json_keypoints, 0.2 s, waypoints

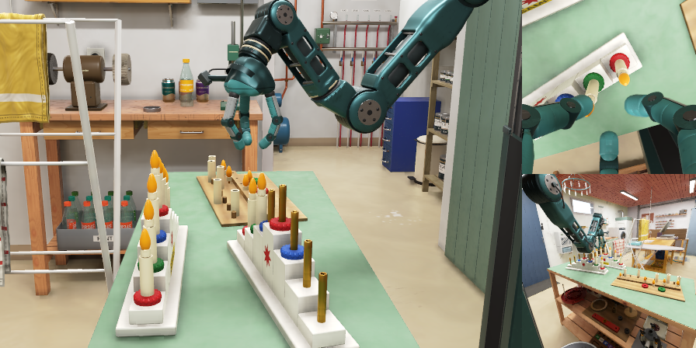R 499 217 245, -2 0 -100, -63 -77 1, 35, tips 0 -26 152, 22 13 152, -22 13 152. Base. Camera 343 1351 479, 11 -96 -25, -99 -12 1
{"arm": {"points": [501.1, 217.4, 364.6, 516.3, 238.1, 244.2, 481.6, 195.7, 245.0], "thumb": [0.0, -25.8, 152.0], "index": [22.0, 12.7, 152.2], "middle": [-22.3, 12.9, 152.2]}, "base": [0.0, 0.0, 0.000]}

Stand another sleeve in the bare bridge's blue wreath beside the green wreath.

{"arm": {"points": [529.6, 173.5, 357.1, 546.7, 194.3, 236.8, 510.0, 151.8, 237.4], "thumb": [0.0, -26.5, 152.3], "index": [23.1, 13.0, 152.5], "middle": [-22.4, 13.0, 151.8]}, "base": [0.1, 0.0, 0.000]}
